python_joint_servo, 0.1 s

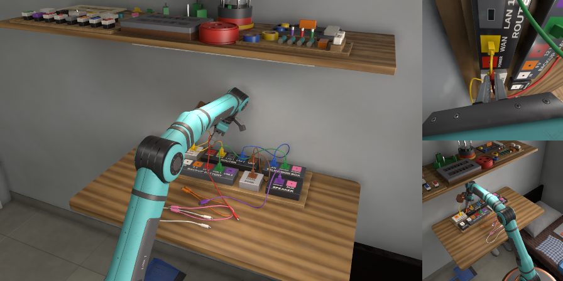R joints -9 28 68 25 94 -112, 877 222 103, -23 39 -89, -86 -50 0, 10. Base. Camera -248 -594 864, 71 52 -48, 59 -81 1
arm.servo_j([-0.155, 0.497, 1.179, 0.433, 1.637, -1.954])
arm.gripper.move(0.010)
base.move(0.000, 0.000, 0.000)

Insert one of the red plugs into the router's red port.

arm.servo_j([-0.156, 0.501, 1.184, 0.433, 1.626, -1.958])
arm.gripper.move(0.000)
